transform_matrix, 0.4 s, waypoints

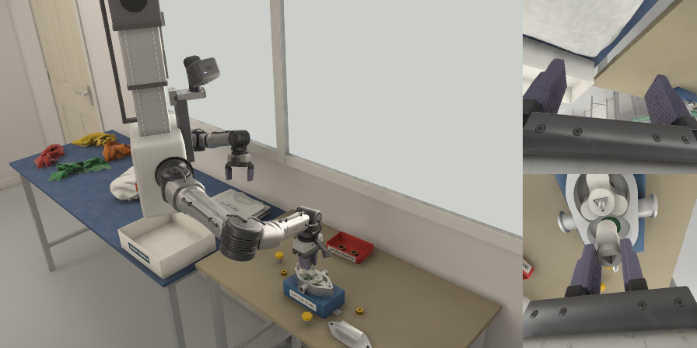R 429 -400 146, 0 0 -100, -87 -49 0, 26. L 326 221 190, -13 -32 -94, 79 -61 9, 94. Base. Camera -3 -1705 1173, 19 87 -45, 97 -25 -6
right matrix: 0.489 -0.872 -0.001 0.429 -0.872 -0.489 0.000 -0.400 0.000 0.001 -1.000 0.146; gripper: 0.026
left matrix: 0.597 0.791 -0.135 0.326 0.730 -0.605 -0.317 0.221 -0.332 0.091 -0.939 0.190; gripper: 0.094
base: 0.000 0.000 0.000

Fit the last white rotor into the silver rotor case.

right matrix: 0.489 -0.872 0.000 0.429 -0.872 -0.489 -0.001 -0.400 0.000 0.001 -1.000 0.135; gripper: 0.015
left matrix: 0.597 0.791 -0.135 0.326 0.730 -0.605 -0.317 0.220 -0.332 0.091 -0.939 0.190
